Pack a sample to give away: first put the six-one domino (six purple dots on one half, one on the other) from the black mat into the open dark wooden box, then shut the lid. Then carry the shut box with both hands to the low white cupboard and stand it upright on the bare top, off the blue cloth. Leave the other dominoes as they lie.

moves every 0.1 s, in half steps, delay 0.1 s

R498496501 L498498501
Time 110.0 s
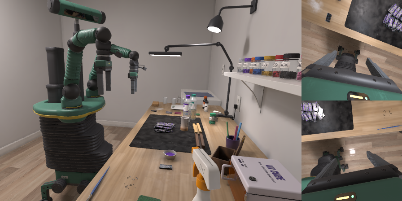C512 R447537465500600500495500400110e392475521 L471555581500600500495500400110e405477621

B501497499
B503490497
B505480494
B508469491
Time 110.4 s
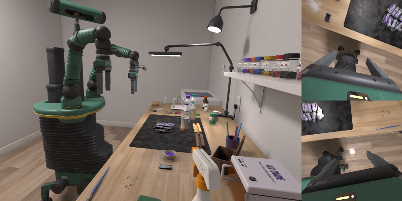C512 R446536463500600500494500400110e392475519 L472555579500600500494500400110e405477619

R499504489 B510460488
B512452486
B514446484
L499496498 B515441482
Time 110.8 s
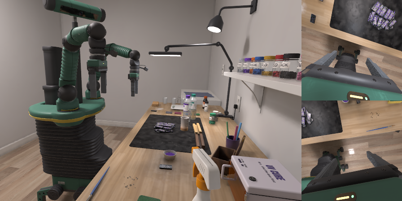C512 R445537441500600500491500400110e393475501 L475556555500600500491500400110e410477601

B516438481
B516436481
B516435480
B516436481
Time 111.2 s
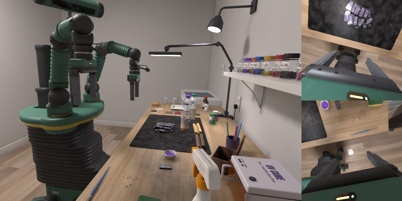C512 R442537408500600500485500401110e393475472 L479555520500600500485500401110e416477571

B516439482
B514444483
B513450484
B511457487
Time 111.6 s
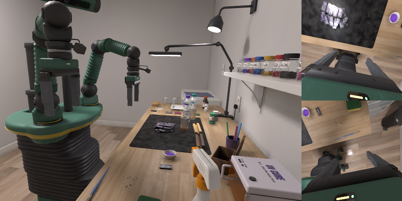C512 R437538376500600501479501402110e391475443 L480556487500600501480501402110e420477541

B509465489
B506474492
B504484495
B503494498
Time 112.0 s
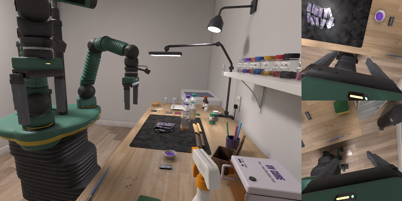C512 R433537360500600501477501403110e389474427 L479555469500600501477501403110e421477523

B507496500
B515492501
B526485501
B536479500
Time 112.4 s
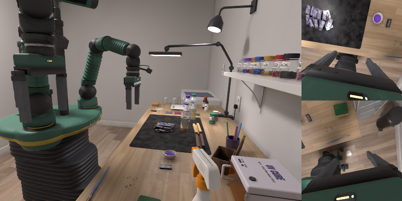C512 R435536359500600500477500403110e392474423 L482555469500600499477500403110e424477519

B544474500
B550471501
B554470501
B556469500
